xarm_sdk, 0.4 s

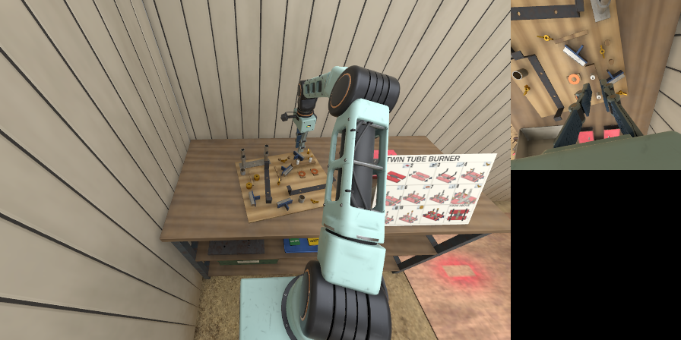R 663 -101 143, 4 -7 -100, 98 19 2, 22. Base. Head -2 48. Camera -2 132 728, 66 -2 -75, -3 -100 0
arm.set_servo_cartesian([663.0, -101.1, 142.8, 178.7, 4.3, 101.0])
arm.set_gripper_position(133)
base.move(0.0, 0.0, 0.0)
head.move(-1.9, 48.4)

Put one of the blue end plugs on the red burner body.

arm.set_servo_cartesian([710.2, -108.9, 127.2, 180.2, 6.1, 121.1])
